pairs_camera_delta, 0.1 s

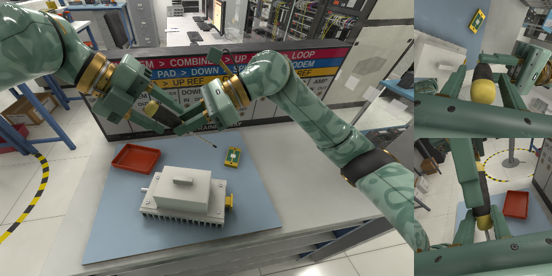R -60 -29 369, -87 45 21, -18 -68 71, 28. L -82 -41 350, 70 43 57, 70 -59 -41, 56. Base. Head -7 44. Camera 492, 0 -72 -70

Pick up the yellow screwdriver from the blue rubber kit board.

R: position x=+0 y=+0 z=+0 grip=-27 | L: position x=+0 y=+0 z=+1 rotation rx=+0.0 ry=+0.0 rz=-0.1 | base forward=+0 left=+0 turn_left=+0.0
